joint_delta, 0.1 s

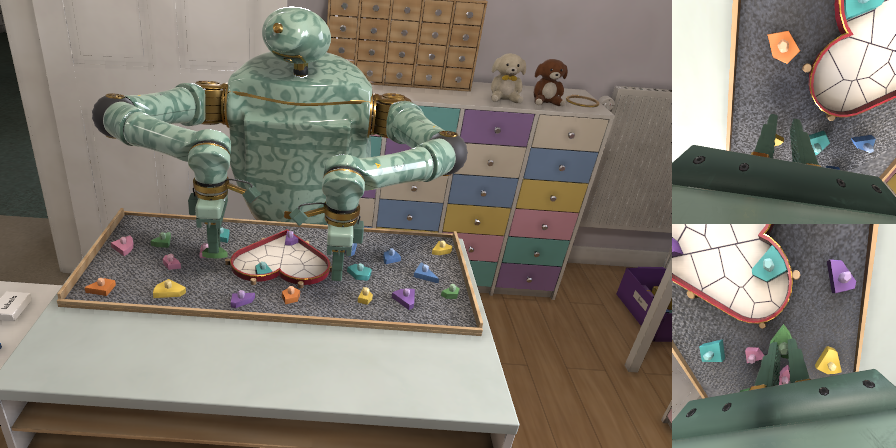R joints 114 31 -96 93 135 -109 3, 537 -137 79, 0 0 -100, 100 7 0, 13. L joints 108 24 -91 78 132 -113 2, 585 123 68, 0 0 -100, -100 -1 0, 20. Torso joints 236. Base. Camera 1533 108 734, -86 1 -51, -3 100 6

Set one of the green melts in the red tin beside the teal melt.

R524426460468508555700496 L517536463486504530647500 B500500500
